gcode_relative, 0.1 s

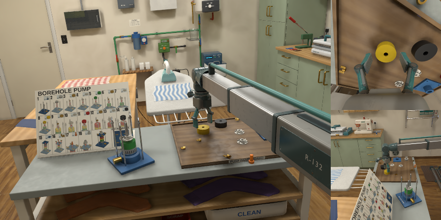R 994 119 53, 0 0 -100, 46 -89 0, 71. Camera -205 356 581, 94 -5 -35, -9 -99 -8

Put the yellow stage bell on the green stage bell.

G91 G1 X0.1 Y0.0 Z-4.1
